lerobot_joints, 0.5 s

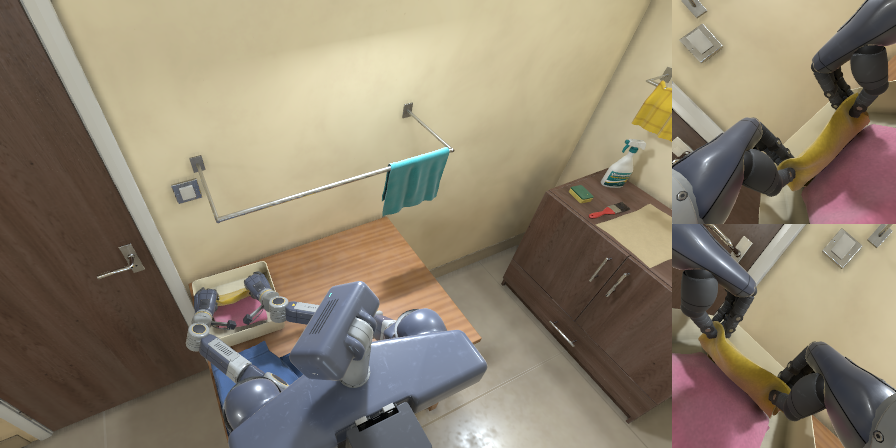R joints -9 47 -58 53 -30 -40 74, 672 114 884, 56 10 -82, 79 23 57, 3, tips 20 30 124, 21 50 126, 3 46 125, -12 46 122, -28 86 110. L joints -12 33 47 69 41 -52 -74, 678 246 884, 55 -15 -82, -77 29 -57, 3, tips 14 -31 124, 22 -48 125, 3 -49 127, -13 -47 122, -28 -88 110. Torso joints 598. Base. Camera -273 180 2159, 63 -29 -72, -41 -91 0
{"right_j1.pos": -9.4, "right_j2.pos": 47.0, "right_j3.pos": -57.6, "right_j4.pos": 53.1, "right_j5.pos": -29.9, "right_j6.pos": -40.2, "right_j7.pos": 73.7, "right_grip.pos": 4, "right_thumb_x.pos": 20.5, "right_thumb_y.pos": 29.7, "right_thumb_z.pos": 123.7, "right_index_x.pos": 21.1, "right_index_y.pos": 50.2, "right_index_z.pos": 125.6, "right_middle_x.pos": 2.7, "right_middle_y.pos": 46.1, "right_middle_z.pos": 125.3, "right_ring_x.pos": -12.1, "right_ring_y.pos": 46.4, "right_ring_z.pos": 121.9, "right_little_x.pos": -27.9, "right_little_y.pos": 85.6, "right_little_z.pos": 109.7, "left_j1.pos": -12.4, "left_j2.pos": 33.1, "left_j3.pos": 47.0, "left_j4.pos": 69.1, "left_j5.pos": 40.7, "left_j6.pos": -52.3, "left_j7.pos": -74.1, "left_grip.pos": 3, "left_thumb_x.pos": 13.9, "left_thumb_y.pos": -30.6, "left_thumb_z.pos": 123.9, "left_index_x.pos": 21.5, "left_index_y.pos": -47.9, "left_index_z.pos": 124.9, "left_middle_x.pos": 3.1, "left_middle_y.pos": -49.2, "left_middle_z.pos": 126.6, "left_ring_x.pos": -12.6, "left_ring_y.pos": -47.0, "left_ring_z.pos": 121.5, "left_little_x.pos": -27.9, "left_little_y.pos": -88.3, "left_little_z.pos": 109.5, "t1.pos": 597.5, "forward.pos": 0.0, "left.pos": 0.0, "turn_left.pos": 0.0}

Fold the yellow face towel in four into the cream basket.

{"right_j1.pos": -9.2, "right_j2.pos": 46.5, "right_j3.pos": -56.8, "right_j4.pos": 55.3, "right_j5.pos": -17.8, "right_j6.pos": -43.5, "right_j7.pos": 64.9, "right_grip.pos": 0, "right_thumb_x.pos": 19.4, "right_thumb_y.pos": 63.6, "right_thumb_z.pos": 108.1, "right_index_x.pos": 18.3, "right_index_y.pos": 26.6, "right_index_z.pos": 113.4, "right_middle_x.pos": 5.2, "right_middle_y.pos": 37.2, "right_middle_z.pos": 119.7, "right_ring_x.pos": -12.1, "right_ring_y.pos": 46.5, "right_ring_z.pos": 122.0, "right_little_x.pos": -27.8, "right_little_y.pos": 85.7, "right_little_z.pos": 109.7, "left_j1.pos": -12.4, "left_j2.pos": 32.3, "left_j3.pos": 46.0, "left_j4.pos": 71.2, "left_j5.pos": 32.2, "left_j6.pos": -56.6, "left_j7.pos": -65.8, "left_grip.pos": 0, "left_thumb_x.pos": 19.5, "left_thumb_y.pos": -67.1, "left_thumb_z.pos": 107.3, "left_index_x.pos": 18.3, "left_index_y.pos": -27.4, "left_index_z.pos": 114.1, "left_middle_x.pos": 5.1, "left_middle_y.pos": -36.8, "left_middle_z.pos": 119.1, "left_ring_x.pos": -12.5, "left_ring_y.pos": -46.9, "left_ring_z.pos": 121.7, "left_little_x.pos": -27.7, "left_little_y.pos": -89.0, "left_little_z.pos": 109.6, "t1.pos": 597.5, "forward.pos": 0.0, "left.pos": 0.0, "turn_left.pos": 0.0}
